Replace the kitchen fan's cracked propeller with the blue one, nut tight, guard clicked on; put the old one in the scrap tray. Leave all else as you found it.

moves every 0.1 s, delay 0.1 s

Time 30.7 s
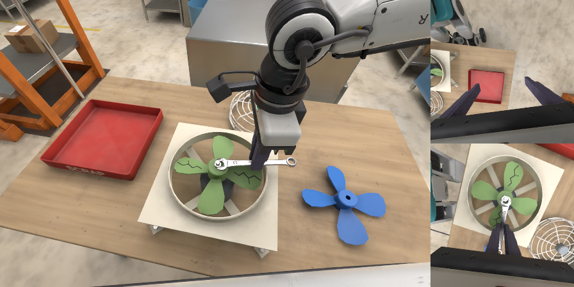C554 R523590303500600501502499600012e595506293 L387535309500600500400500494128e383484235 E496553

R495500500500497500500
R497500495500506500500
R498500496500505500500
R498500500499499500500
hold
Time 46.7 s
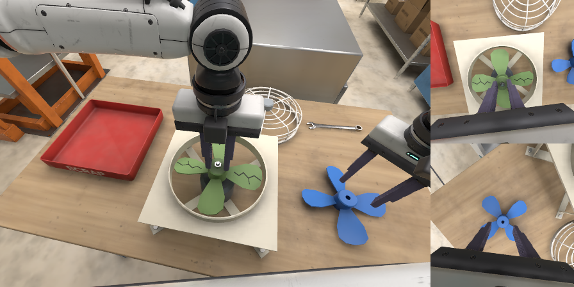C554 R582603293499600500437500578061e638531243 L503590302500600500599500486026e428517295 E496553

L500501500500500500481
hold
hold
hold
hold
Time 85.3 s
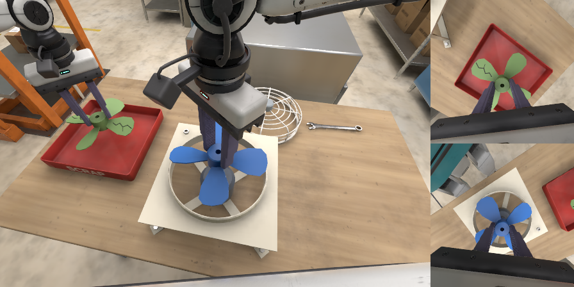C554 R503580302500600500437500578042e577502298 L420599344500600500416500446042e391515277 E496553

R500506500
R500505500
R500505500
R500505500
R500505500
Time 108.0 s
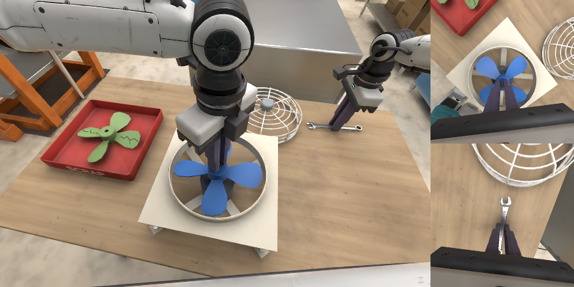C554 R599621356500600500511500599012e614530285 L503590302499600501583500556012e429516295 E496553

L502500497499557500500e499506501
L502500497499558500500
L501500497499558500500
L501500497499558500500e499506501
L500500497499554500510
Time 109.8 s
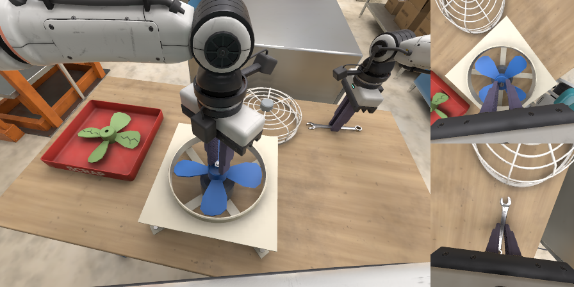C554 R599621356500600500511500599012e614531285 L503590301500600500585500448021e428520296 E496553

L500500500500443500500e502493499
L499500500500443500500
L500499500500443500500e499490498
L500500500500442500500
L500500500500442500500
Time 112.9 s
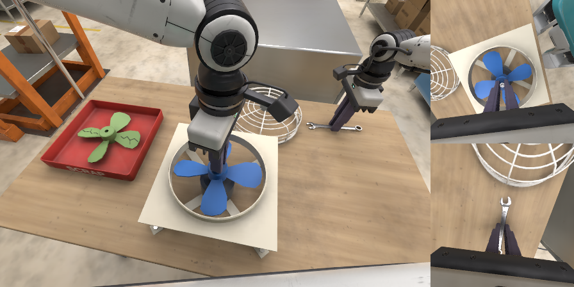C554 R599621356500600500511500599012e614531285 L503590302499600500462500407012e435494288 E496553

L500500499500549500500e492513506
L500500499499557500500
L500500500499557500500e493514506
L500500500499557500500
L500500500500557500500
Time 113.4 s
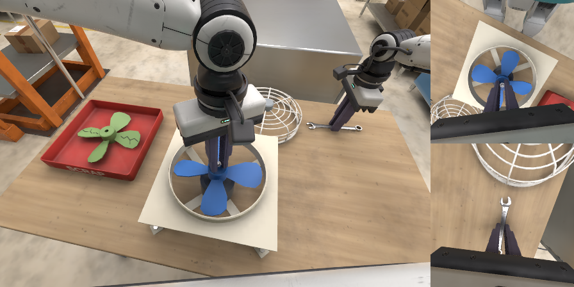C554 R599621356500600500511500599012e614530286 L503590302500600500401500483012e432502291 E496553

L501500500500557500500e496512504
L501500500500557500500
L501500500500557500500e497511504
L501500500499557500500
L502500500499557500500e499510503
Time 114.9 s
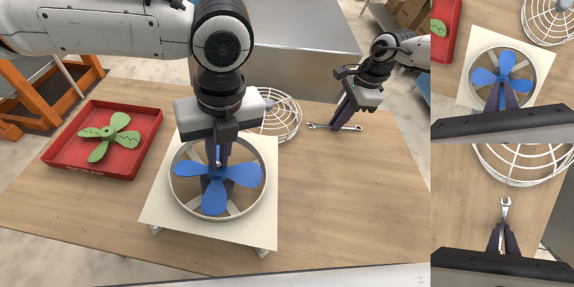C554 R599621356500600500511500599012e614530285 L503590302500600501600500505012e428518295 E496553

L501500497499558500500e500506501
L501500497499557500500
L500500497499553500510
L500500498499533500509
L500500498499512500500
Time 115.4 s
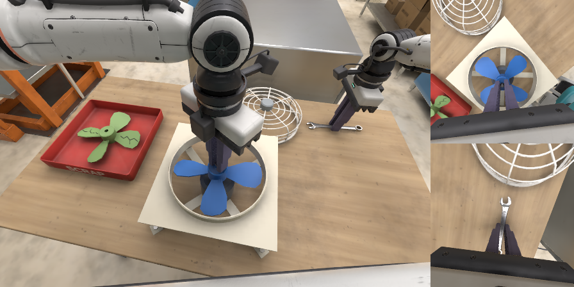C554 R599621356500600500511500599012e614530285 L503590302500600501563500422012e428522296 E496553

hold
hold
hold
hold
hold
L500500500500476500500e501492499
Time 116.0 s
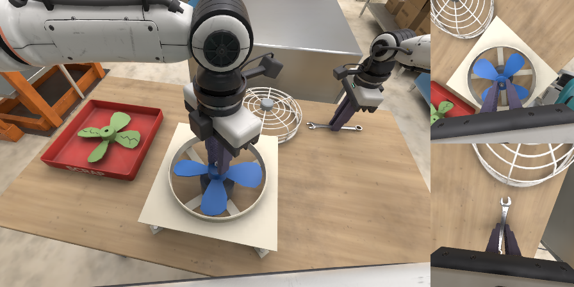C554 R599621356500600500511500599012e614530285 L503590302500600500561500421021e428522296 E496553

L500500500500452500500
L500499500500443500500
L500500499500442500500
L500500500500443500500e502492499
L500500500500443500500
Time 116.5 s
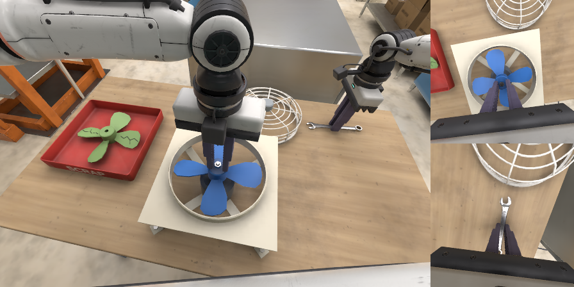C554 R599621356500600500511500599012e614530285 L503590301500600500600500500021e428518295 E496553

L500500500500443500500
L500500500500443500500e502491498
L500500500500443500500
L500499500500443500500
L500500500500442500500e502490498
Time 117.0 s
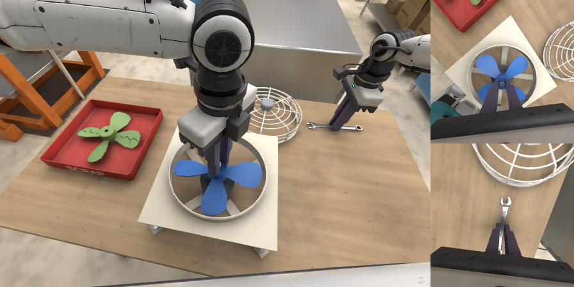C554 R599621356500600500511500599012e614530285 L503590301500600500547500588021e428514295 E496553

L500500500500442500500
L500500499500443500500
L500500500500443500500e502489497
L500500500500443500500
L500500500500443500500
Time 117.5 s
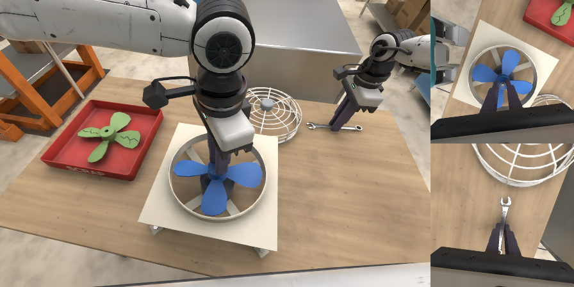C554 R599621356500600500511500599012e614530285 L503590301500600500443500582021e430508293 E496553

L500500500500443500500e503487496
L500499500500443500500
L500500500500443500500
L500500500500443499500e503487495
L500500500500442499500
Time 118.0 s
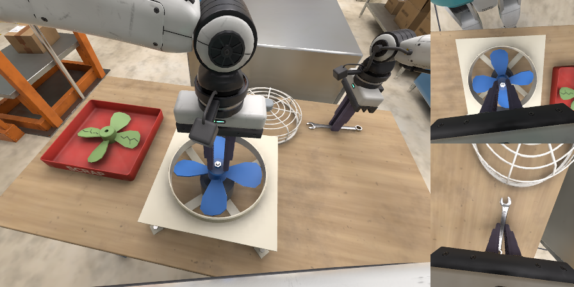C554 R599621356500600500511500599012e614530285 L503590302499600500401499488021e432502291 E496553

L500500499500443500500
L500500500500443500500e506486494
L500500500500447500486
L500500500500467500500
L500500500500488500500
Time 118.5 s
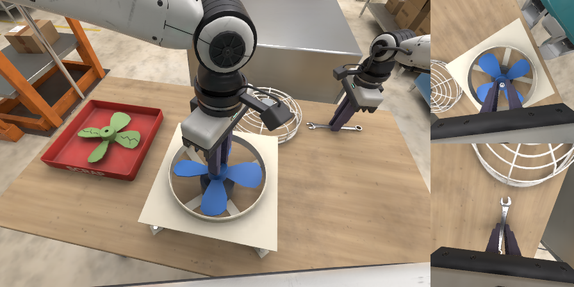C554 R599621356500600500511500599012e614531286 L503590301500600500458500409021e435495288 E496553

hold
hold
hold
hold
hold
L499500499500525500500
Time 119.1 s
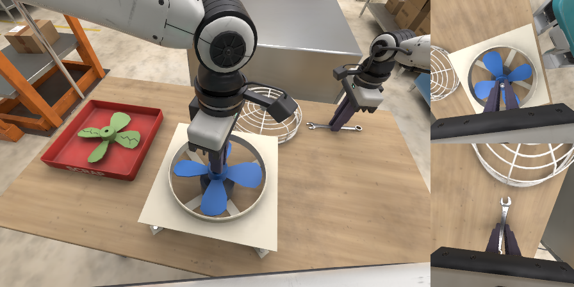C554 R599621356500600500511500599012e614530285 L503590302500600500463500407012e434495288 E496553

L499500499500549500500e494511505
L499500499500557500500
L500500499500558500500
L500500500500557500500e496513505
L500500500499557500500
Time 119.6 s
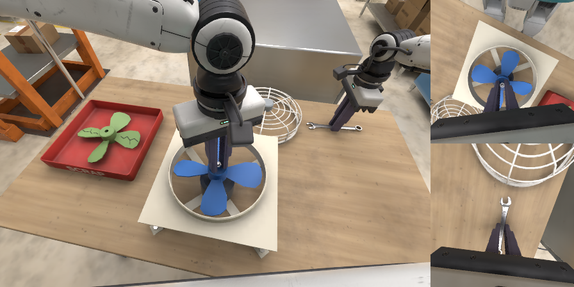C554 R599621356500600500511500599012e614530285 L503590301500600500401500483012e431502291 E496553

L501500500500557500500
L501500500500557500500e498511504
L501500500500558500500
L501500500500558500500
L502500500500557500500e499510503
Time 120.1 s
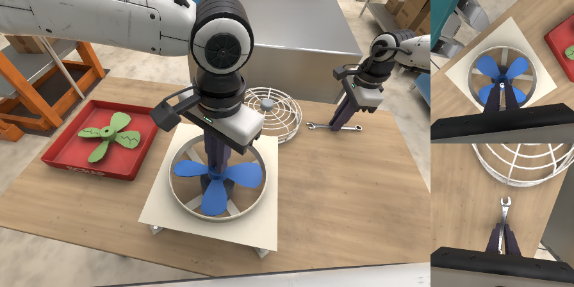C554 R599621356500600500511500599012e614531285 L503590302500600500440500580012e429510293 E496553

L502500499500557500500
L502500499500558500500
L502500499499558500500e500508502
L502500498499557500500
L503500498500557499500
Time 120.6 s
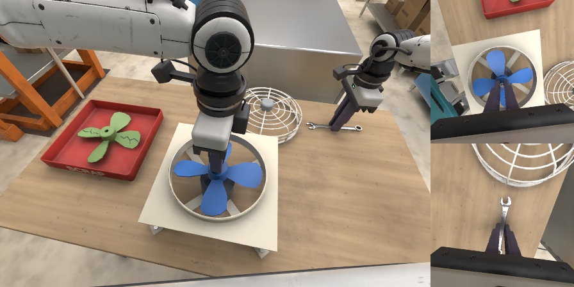C554 R599621356500600500511500599012e614530285 L502590302499600500543500590012e429514295 E496553

L502500498499558499500e499506501
L502500497499558500500
L502500497499558500500
L502500497499558500500
L501500497499558500500e499505501
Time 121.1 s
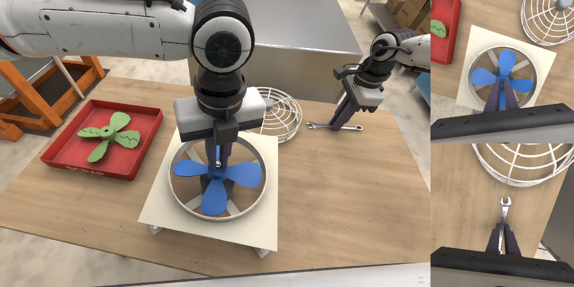C554 R599620356500600500511500599012e614530285 L503590302499600501600501503012e428519295 E496553

L501500497499557500500
L501500497499557500500
L500500497499554500510
L500500497499534500509
hold
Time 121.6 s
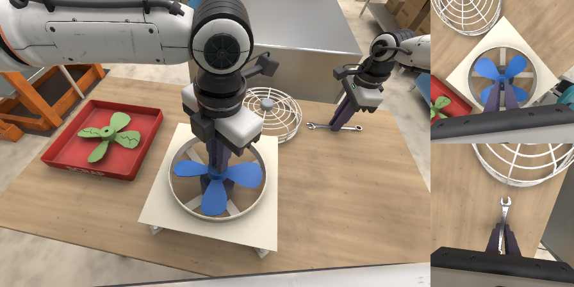C554 R599621356500600500511500599012e614530285 L503590302500600501562501421012e428522296 E496553

hold
hold
hold
hold
hold
L500500500500476500500e501493499
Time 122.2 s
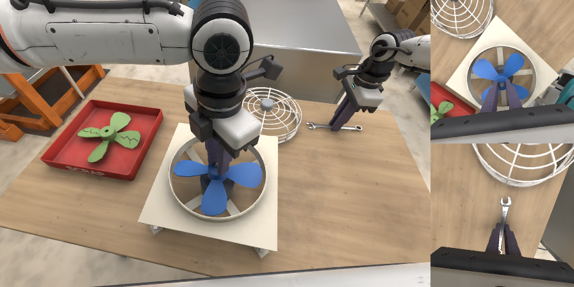C554 R599621356500600500511500599012e614530285 L503590301500600500561500421021e428523296 E496553

L500500500500452500500
L500499500500444500500
L500499500500443500500e501493499
L500500500500442500500
L500500500500443500500
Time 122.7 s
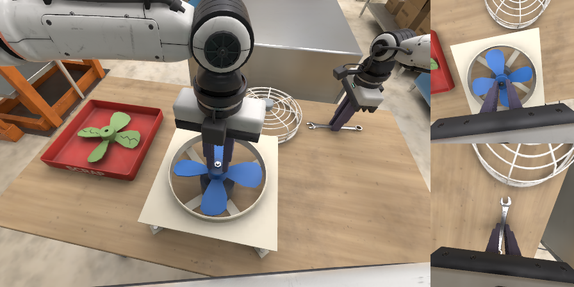C554 R599620356500600500511500599012e614530285 L503590301500600500600500498021e428518296 E496553

L500500500500443500500e502492499
L500500500500443500500
L500500500500443500500e501491498
L500500500500443500500
L500500500500442500500
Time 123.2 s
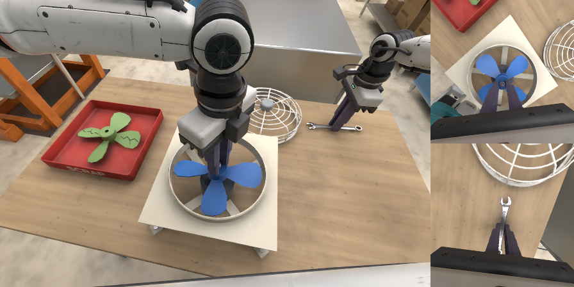C554 R599621356500600500511500599012e614530285 L503590302500600500548500588021e429514295 E496553

L500500500500442500500e502490498
L500500499500443500500
L500500500500443500500e502489497
L500500500500443500500
L500499500500443500500
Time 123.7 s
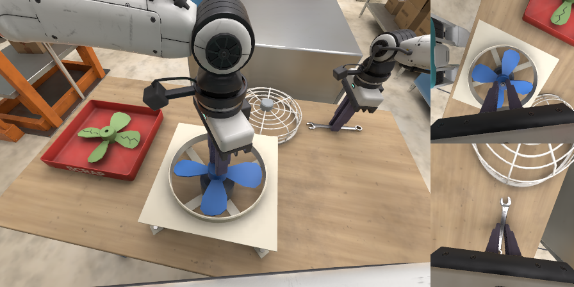C554 R599621356500600500511500599012e614530285 L503590301500600500444500583021e430509293 E496553

L500500500500443500500e503488497
L500500500500443500500
L500500500500443500500
L500500500500443499500e503487495
L500500500500443500500
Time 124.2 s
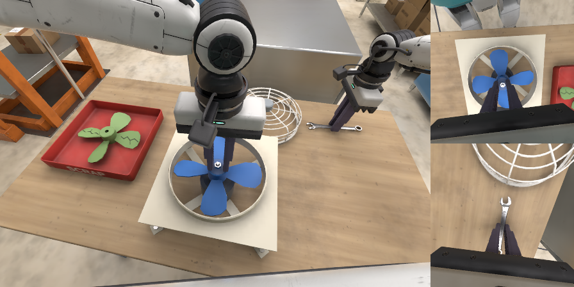C554 R599621356500600500511500599012e614531285 L503590301500600500401500489021e431503291 E496553

L500499499500443500500
L500500500500442500500e505485493
L500500500500446500486
L500499500501467500500
L500500500
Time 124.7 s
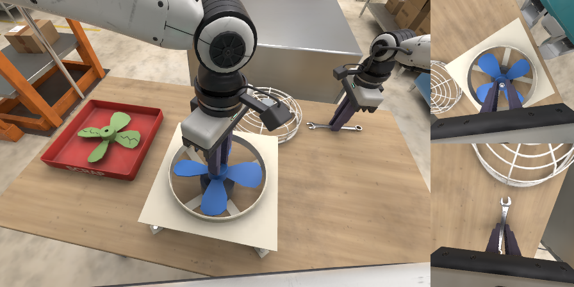C554 R599621356500600500511500599012e614530285 L503590301499600500458500409021e434496288 E496553

L500501500500499500500
hold
hold
hold
hold
L499500499499521500500
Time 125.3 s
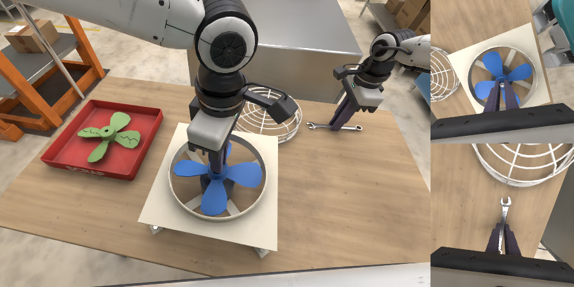C554 R599621356500600500511500599012e614530285 L503590302499600500461500408012e434496288 E496553

L499500499499541500500e494511505
L500500499499548500500
L500500499500549500500
L500500499500549500500e495512505
L500500499499549500500
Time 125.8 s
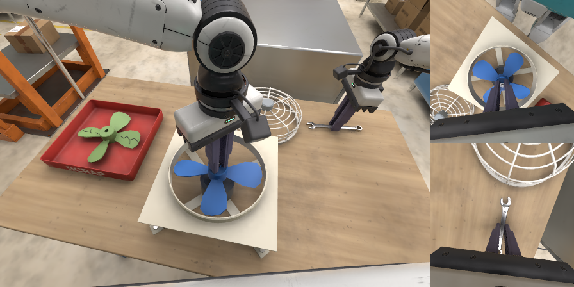C554 R599621356500600500511500599012e614530285 L503590301500600500408500461012e432502291 E496553

L500500500499549500500e496511504
L501500500499549500500
L501500500500549500500e497509503
L501500500500549499500
L501500500500549499500
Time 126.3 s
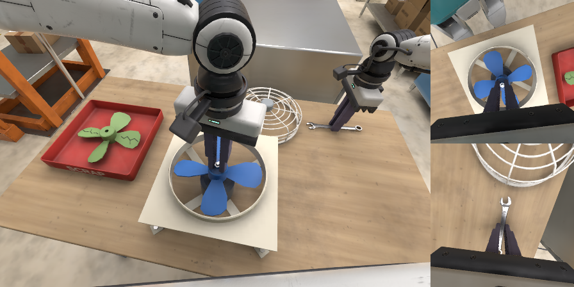C554 R599621356500600500511500599012e614530285 L503590301499600500414499551012e430508293 E496553

L502500499499549500500e499508502
L502500499499549500500
L502500499500549499500
L502500499500549499500e498507502
L502500499499550500500
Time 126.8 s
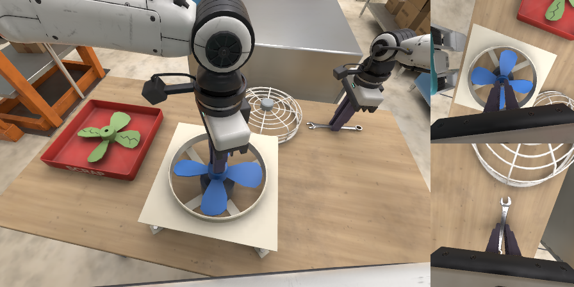C554 R599620356500600500511500599012e614530285 L503590302500600500490500599012e429513294 E496553

L502500498499550500500
L502500498499549499500e498506501
L502500498499549499500
L502500498499549499500
L502500497499549500500
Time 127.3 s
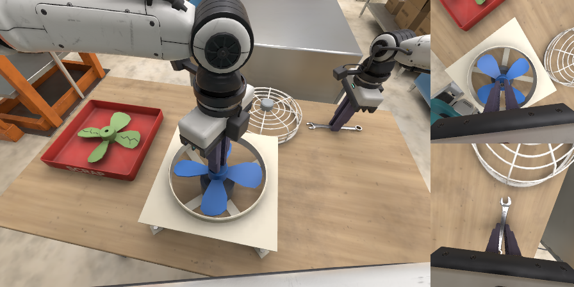C554 R599621356500600500511500599012e614530285 L503590302499600500574500567012e428517295 E496553

L502500497499549500500e500505501
L502500497499550500500
L500500500500494500500
hold
hold
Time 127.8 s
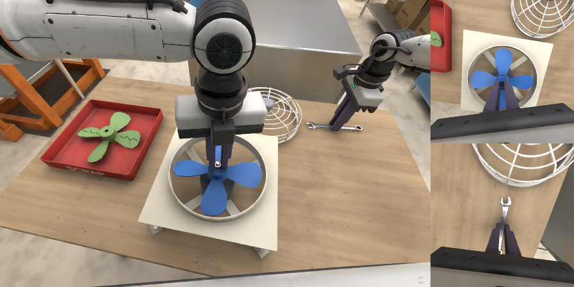C554 R599621356500600500511500599012e614530286 L503590302499600500595500531012e428519296 E496553

hold
hold
L500500500500500500514
hold
hold
hold
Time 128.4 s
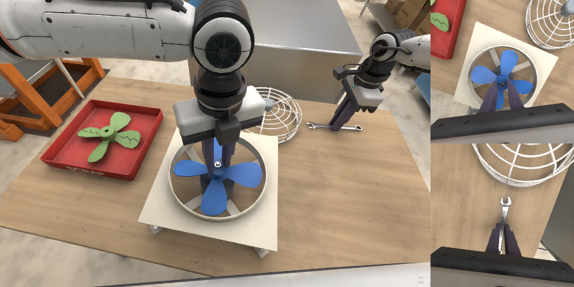C554 R599621356500600500511500599012e614530285 L503590302499600500594500533026e428519296 E496553

R500498500 L500498500
R500483500 L500483500
R499465500 L499466500
R493454497 L493454501e493476493
R486452493500499500500 L484450503500500500540e486475490
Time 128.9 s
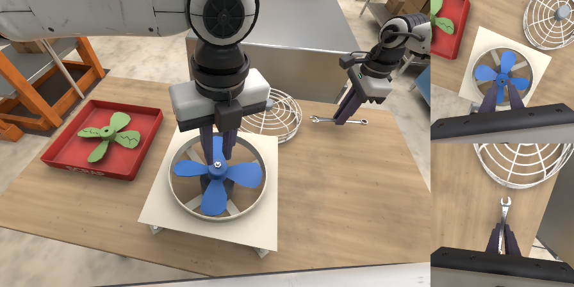C554 R598608355500600501511499599012e616525283 L501577302500600500595500533026e427512294 E496553

R477456488499494500500 L468460506500500500540e472484488
R467464483499489500500 L453475508500500500540e459495486
R458471480499487500500 L444488510500500500540e453502483
R454475477499487500500 L442497511500500500540e453506480
R450478476499487500500 L444500511499500501540
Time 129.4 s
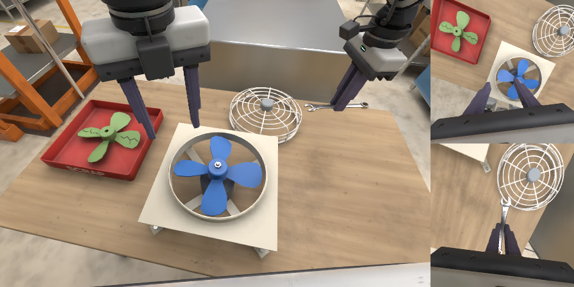C554 R579589346501600500493500600012e617516281 L477565307501600501595499533066e405509285 E496553

R448481475499486501500 L447500511499500501540
R447485474499486501500 L452500510500500501540
R446490473500486501500e484488510 L458500508500500501540
R445494473500485500500e480488513 L465500506500500501540
R446497473499485500500e477491515 L470500505500500501540
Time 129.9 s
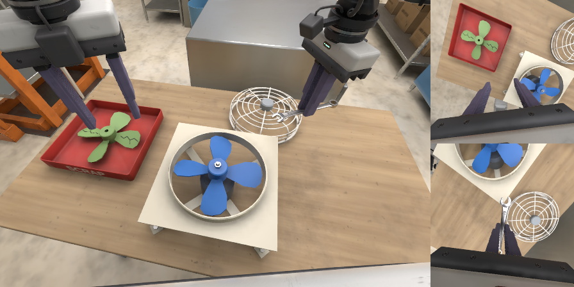C554 R550581332501600501466499594012e609510286 L452565312500600500595500532067e389515275 E496553

R451499475499486501500e476493515 L477501505500500501540
R456500478499488501500e477494513 L483501504500500500538
R465500483500491501500 L491500502
R473500487500493501500
R479501490500494501500
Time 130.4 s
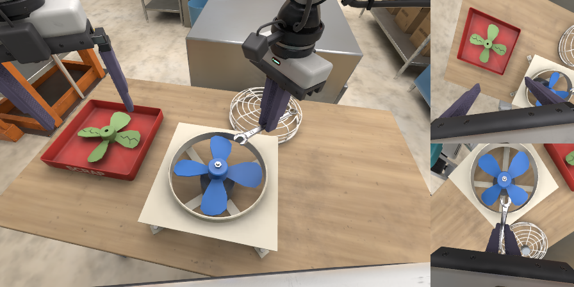C554 R528581321500600500447500585012e597507292 L444565313500600500595500532127e385516271 E496553

R483504492499495500500
R488509494500497500500
R492514496500498501500
R497516498
R500515500
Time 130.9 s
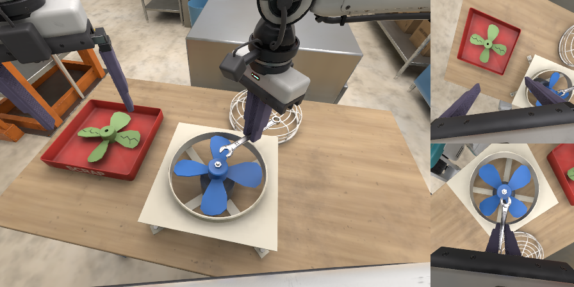C554 R522587318500600500442500582012e593509295 L444565313500600500595500532127e385516271 E496553

R500509500
hold
hold
R497501498
R495503495
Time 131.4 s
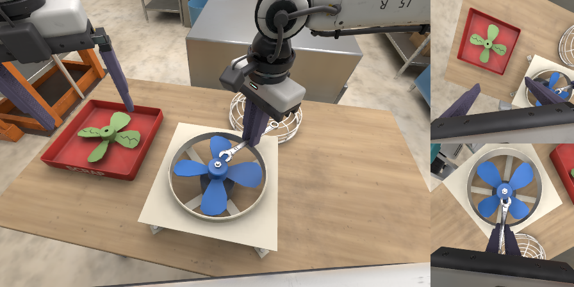C554 R521589317500600500443500582012e593510296 L444565313500600500595500532127e385516271 E496553

R495502494
R496500495
R496499496
R497500497
R498500497
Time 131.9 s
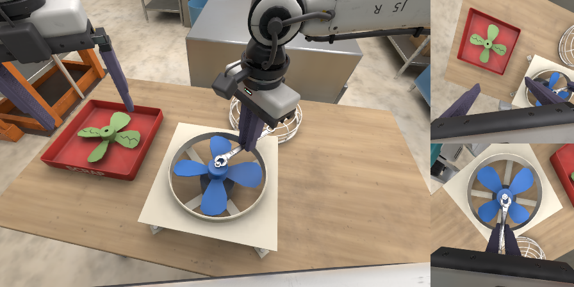C554 R519590315500600500442500582012e591510296 L444565313500600500595500532127e385516271 E496553

R498500497
R497500497
R498500498
R498500498
R498500497
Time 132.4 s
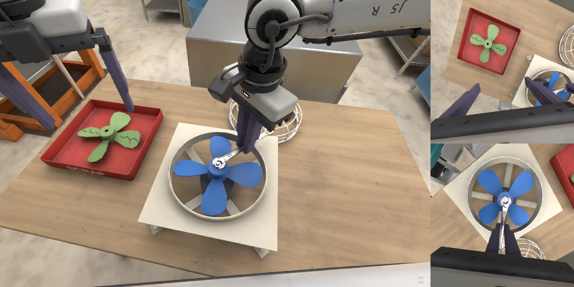C554 R518590313500600500442500582012e590510297 L444565313500600500595500532127e385516271 E496553

hold
R499499499
hold
hold
R500500498500502500500
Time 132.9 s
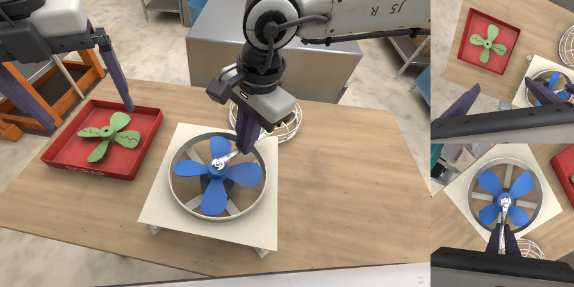C554 R518590313500600500443500582012e590510297 L444565313500600500595500532127e385516271 E496553

R501500496500505500500
R501500495500507500500e501495498
R502500494499508500500
R502500493499509500500
R502500493499510500500
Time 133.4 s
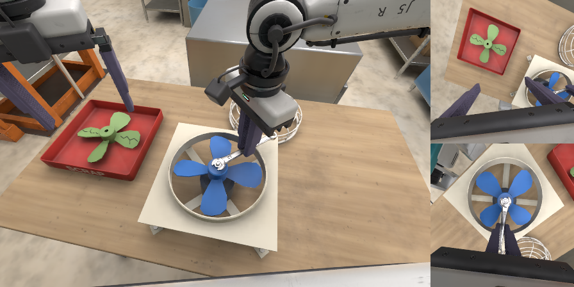C554 R519590311500600501453499588012e591508296 L444565313500600500595500532127e385516271 E496553

R502499493499510500500
R501499493499510500500
R501500492499510500500
R501500492499510501500
R501500492499510501500
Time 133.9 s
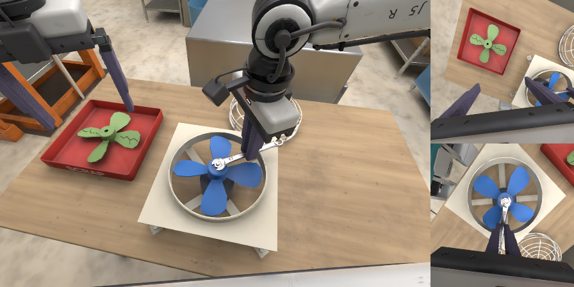C554 R520590308500600501467499595012e592507295 L444565313500600500595500532127e385516271 E496553

R501499492499510500500
R501499492499510500500
R500500492499510500500
R500500491499510501500
R500500490498512501500
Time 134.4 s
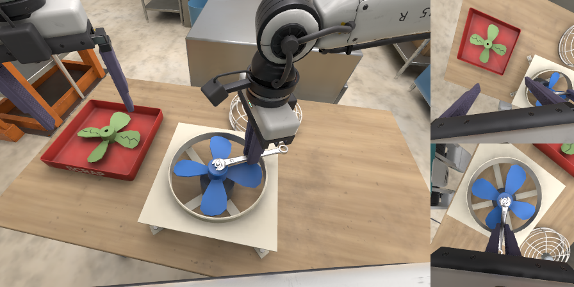C554 R521590306500600502481498598013e593506294 L444565313500600500595500532127e385516270 E496553

R501500488497513500500
R501500485497513500500
R500499498500500500500
hold
R500499498
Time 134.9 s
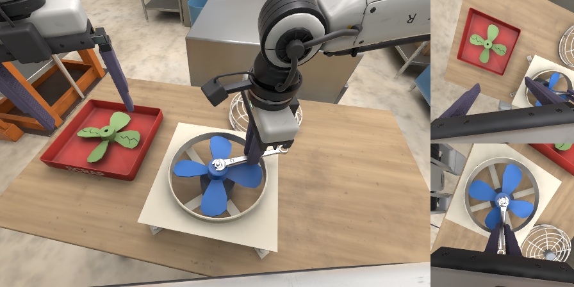C554 R521590307500600504483496598014e594506294 L444565313500600500595500532127e385516271 E496553

hold
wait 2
R500499498499503500500
R500500500497496500500
R500501503495489501500
R504501506496492501500
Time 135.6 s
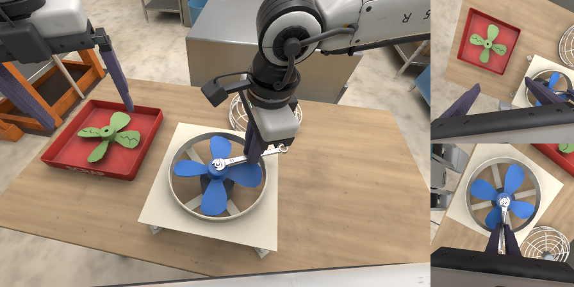C554 R521590307500600501476499597012e594508294 L444565313500600500595500532127e385516271 E496553

R509499507
R508491504
R504484502
R504481502
R508483505501501500500
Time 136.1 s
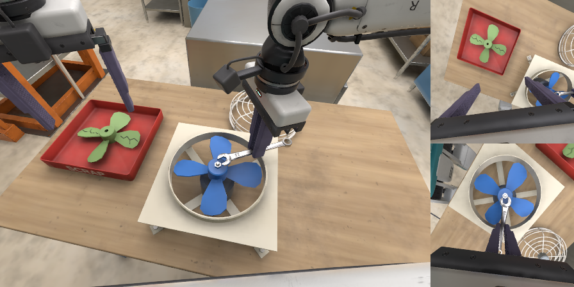C554 R524586309499600499472501596012e597507292 L444565313500600500595500532127e385516271 E496553

R513489508500502499500
R517495510500503499500
R522498514500504500500
R527499517500504500500e518502489
R534500521500505500500e520503487
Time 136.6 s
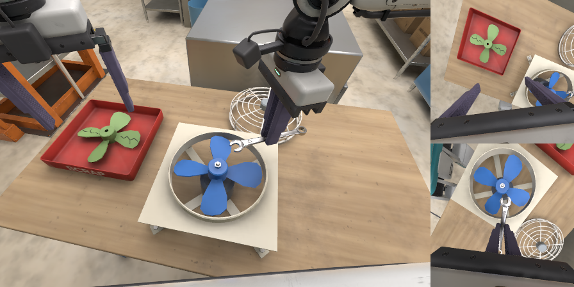C554 R533581315499600499477501597012e604507288 L444565313500600500595500532127e385516271 E496553

R541500525500506500500e522507486
R547502528500507499500e522510486
R550503530500508499500e520510486
R551505531501508499500e516509488
R551509531501508499500e512508491
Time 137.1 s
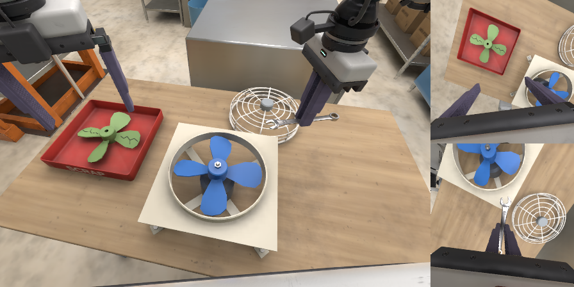C554 R558582330499600499490501599012e615512281 L444565313500600500595500532127e385516271 E496553

R550514530501507499500
R549518529500507499500
R546520528500507500500
R542521526501507500500
R535518522501505499500
